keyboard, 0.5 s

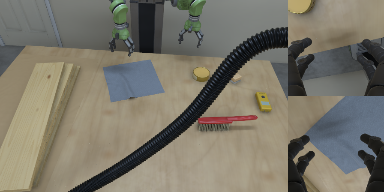R -129 770 1114, 0 100 0, 93 0 -37, 96, tips 18 -58 147, 18 54 147, -18 54 147, -18 -54 147. L 282 771 1202, 1 100 0, -92 0 38, 95, tips 18 57 147, 18 -54 147, -18 -54 147, -18 54 147. Camera 1784, 0 72 69, 100 0 0

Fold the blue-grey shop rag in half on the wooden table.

R> a40 f46 w8 e21 x34 thumb 0 12 0 index 0 -18 0 middle 0 -18 0 ring 0 18 0 L> a101 f43 s1 e20 x32 thumb 0 -13 0 index 0 17 0 middle 0 17 0 ring 0 -17 0
